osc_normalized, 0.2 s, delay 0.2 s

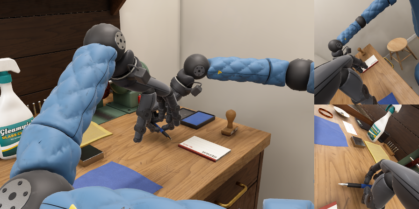R 664 -114 27, 0 0 -100, 77 64 0, 0, tips 17 35 107, 25 54 109, 6 44 64, -13 42 57. L 519 52 145, 0 -2 -100, 1 100 -2, 92, tips 16 7 124, 29 -101 124, 6 -101 124, -17 -101 121. Camera 108 478 424, 65 -68 -36, -73 -69 -2

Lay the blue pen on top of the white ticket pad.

[-0.115, -0.027, 0.022, 0.000, 0.001, 0.029, 1.00, 0.000, 0.000, 0.000, 0.000, 0.000, 0.000, 0.000, 0.000, 0.000, 0.000, 0.000, 0.000, 0.000, 0.000, 0.000, 0.000, 0.000, 0.000, -0.91, 0.000, 0.000, 0.000, 0.000, 0.000, 0.000, 0.000, 0.000, 0.000, 0.000, 0.000, 0.000]
